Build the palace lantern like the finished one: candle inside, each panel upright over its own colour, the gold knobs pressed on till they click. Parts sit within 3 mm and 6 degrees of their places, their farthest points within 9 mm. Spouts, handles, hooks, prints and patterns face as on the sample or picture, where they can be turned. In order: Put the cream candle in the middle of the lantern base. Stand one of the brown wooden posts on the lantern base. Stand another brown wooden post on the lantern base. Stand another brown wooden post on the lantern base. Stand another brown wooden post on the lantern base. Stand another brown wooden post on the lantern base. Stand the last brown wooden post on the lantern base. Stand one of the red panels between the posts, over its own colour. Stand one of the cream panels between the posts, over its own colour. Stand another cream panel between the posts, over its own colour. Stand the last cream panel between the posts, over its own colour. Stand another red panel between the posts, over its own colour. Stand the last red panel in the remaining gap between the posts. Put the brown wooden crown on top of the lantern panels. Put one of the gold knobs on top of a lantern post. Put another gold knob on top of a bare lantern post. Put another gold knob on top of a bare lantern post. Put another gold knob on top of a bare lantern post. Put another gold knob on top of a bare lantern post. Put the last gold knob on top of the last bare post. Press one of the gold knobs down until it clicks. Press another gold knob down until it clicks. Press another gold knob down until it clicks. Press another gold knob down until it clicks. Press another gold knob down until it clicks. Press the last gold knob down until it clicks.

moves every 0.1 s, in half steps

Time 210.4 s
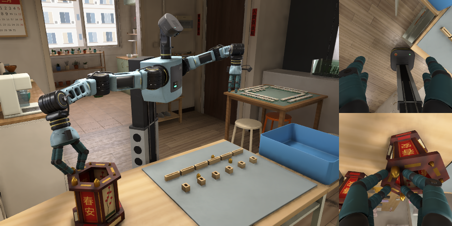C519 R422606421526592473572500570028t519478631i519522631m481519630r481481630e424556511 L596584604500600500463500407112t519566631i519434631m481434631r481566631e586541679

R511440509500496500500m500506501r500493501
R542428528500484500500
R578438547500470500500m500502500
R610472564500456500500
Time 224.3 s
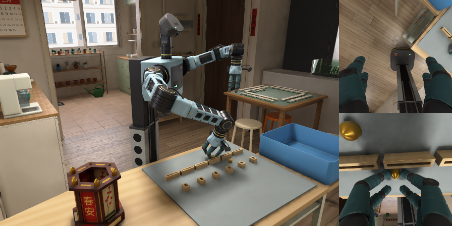C519 R551649523482593533413500451017t519484631i519517631m481516631r481483631e494567486 L596584604500600500463500407112t519566631i519434631m481434631r481566631e586541679

Rt500502499i500497499m500497499r500503499
Rt500505498i500492497m500493497r500507497
R496496499t500504498i500494497m500495498r500505498
R485476493i500495498m500497499r500503499
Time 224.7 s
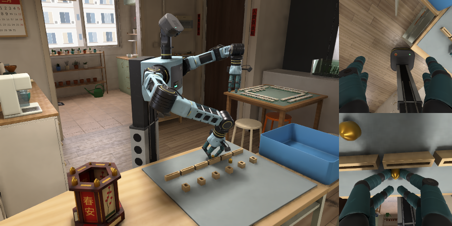C519 R551649523481593533413500451014t519485631i519515631m481510629r481489629e493567486 L596584604500600500463500407112t519566631i519434631m481434631r481566631e586541679

R469452481500502500500t500503499
R436438461500504500500i500495499
R404434440500504500500
R383440425500506500500t500504499i500493498m500499500r500501500
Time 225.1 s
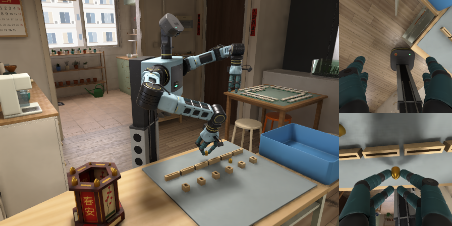C519 R539639515483593533412500453014t519485631i519516631m481510629r481489629e480563484 L596584604500600500463500407112t519566631i519434631m481434631r481566631e586541679

R372444419500506500500i500492497m500498499r500502499
R369448416500506503500t500505498i500491497m500497499r500503499
R369450416500508503500t500506498m500496499r500504499
R369450416500508503500i500490497
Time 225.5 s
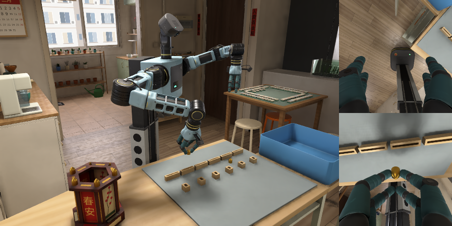C519 R517629500485593534409501458013t519486631i519515631m481507628r481492628e454560488 L596584604500600500463500407112t519566631i519434631m481434631r481566631e586541679

R369450416500508503500m500498499e393494559
R369450416500508503500e406500562
R368450415500508503500e418502559
R368450415500508503500
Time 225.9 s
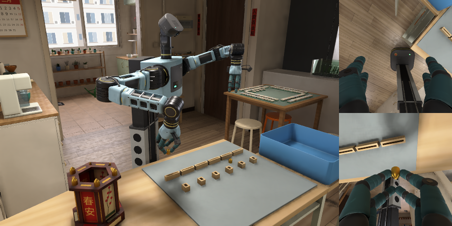C519 R494621484487593535407501463013t519486631i519515631m481507628r481493628e435560499 L596584604500600500463500407112t519566631i519434631m481434631r481566631e586541679

R368450415500508503500e451476545 Le501502498
R368450417500508503500e468448535
R368448417499508502500e481426529
R369448416499508502500e493424520
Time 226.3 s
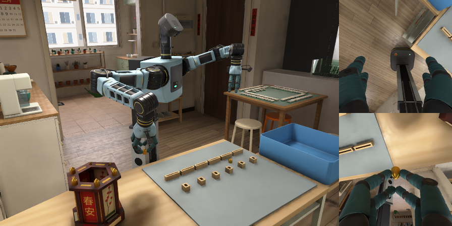C519 R471612469489592536405501468013t519486631i519515631m481507628r481493628e428552507 L596584604500600500463500407112t519566631i519434631m481434631r481566631e586541679

R369446413497508503500e506434508
R369446413497506503500e518446494
R369448413497506503500e529454485
R368452415499506502500e539472470
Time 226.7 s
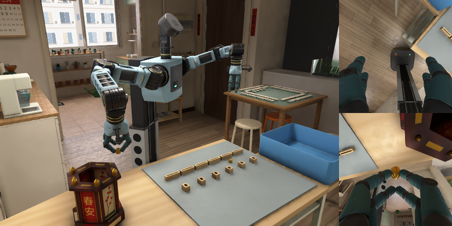C519 R448603454490592537404501473013t519486631i519515631m481507628r481493628e430542507 L596584604500600500463500407112t519566631i519434631m481434631r481566631e586541679

R372460419499506502500
R393484431
R418508449497502503500
R451516472
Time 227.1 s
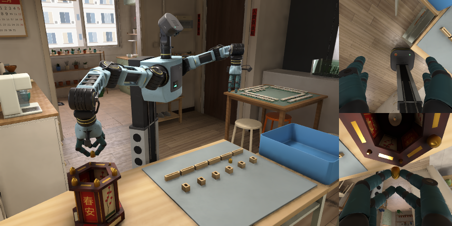C519 R430601442492592537403501476013t519486631i519515631m481507628r481493628e438544499 L596584604500600500463500407112t519566631i519434631m481434631r481566631e586541679

R475508489497500503500
R492502501
R497498503t500503499i500493497m500502501r500498500
Rt500502500i500495498m500504502r500496501
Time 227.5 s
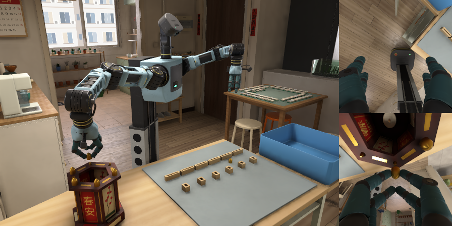C519 R429602441491593536403500476013t519486631i519515631m481508628r481492629e439545498 L596584604500600500463500407112t519566631i519434631m481434631r481566631e586541680

R499500502
R500508503m500502501
R502514504
R500516506
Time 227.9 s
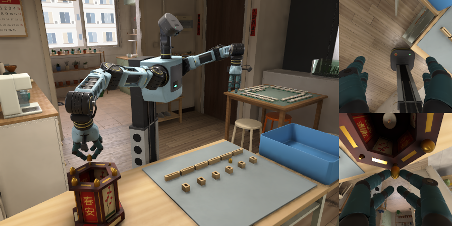C519 R429603441491593536403500475014t519485631i519515631m481510630r481489629e439545498 L596584604500600500463500407112t519566631i519434631m481434631r481566631e586541679

R499514504
R499514504
R500514503
R500512503
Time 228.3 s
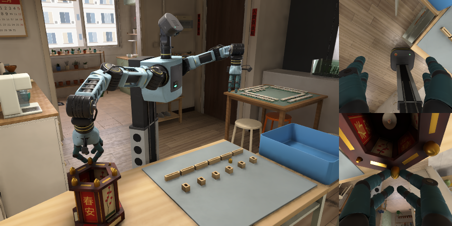C519 R429606441490593536403500475014t519485631i519515631m481510630r481489629e439546498 L596584604500600500463500407112t519566631i519434631m481434631r481566631e586541679

R499508502
hold
hold
R499500504
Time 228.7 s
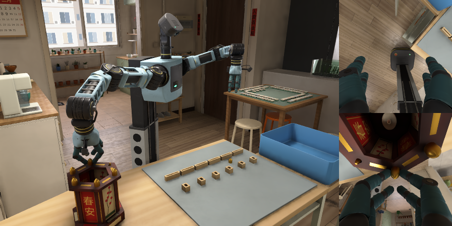C519 R429607441491593536403500475014t519485631i519515631m481510630r481489629e439547497 L596584604500600500463500407112t519566631i519434631m481434631r481566631e586541679

hold
hold
R499498502i500497499
R499496502t500501500i500499500
